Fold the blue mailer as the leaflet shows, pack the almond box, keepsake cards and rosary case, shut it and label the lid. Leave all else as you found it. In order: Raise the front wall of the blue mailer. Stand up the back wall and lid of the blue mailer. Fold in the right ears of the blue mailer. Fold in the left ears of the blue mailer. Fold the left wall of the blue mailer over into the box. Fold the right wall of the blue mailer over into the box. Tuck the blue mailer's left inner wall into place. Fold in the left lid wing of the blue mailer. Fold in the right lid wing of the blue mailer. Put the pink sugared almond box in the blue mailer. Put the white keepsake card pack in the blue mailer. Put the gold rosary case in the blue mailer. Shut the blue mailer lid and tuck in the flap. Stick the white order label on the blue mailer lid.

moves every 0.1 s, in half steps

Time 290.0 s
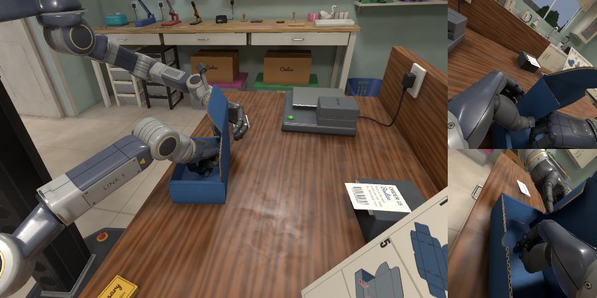C531 R482602396509599513553484583000t515549615i525546624m505546623r490542560l479540555e418571308 L501580412493534406400500508036t514490624i521440626m504438625r488437622l472436609e419560512

L499500496i500506500m500505500r500505500l500505500e508490503
L497500495i500507500m500505500r500505500l500505500e507488505
L497500493i500507500m500505500r500505500l500505500e504494503
Rt495490504 Lm500505500r500505500l500505500e502500498
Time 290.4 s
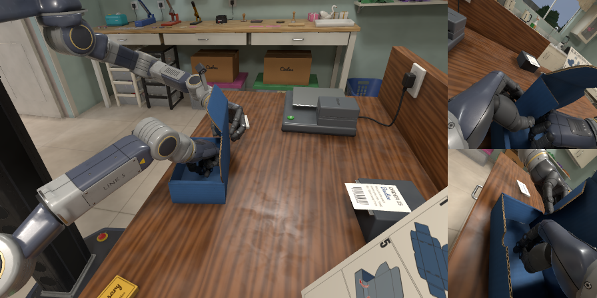C531 R482602396509599513553484583000t515549615i525546624m505546623r490542560l479540555e418572307 L501580412493534406400500508030t514490624i521448626m504444626r488443622l472442609e420558513

L503498496m500505500r500505500l500506500
L505500497t501491500i500503499m500500499r500508500l500508500
L504500499t501480498i499508497m500502498r500507500
L504500499t502470494i499513494m500504497
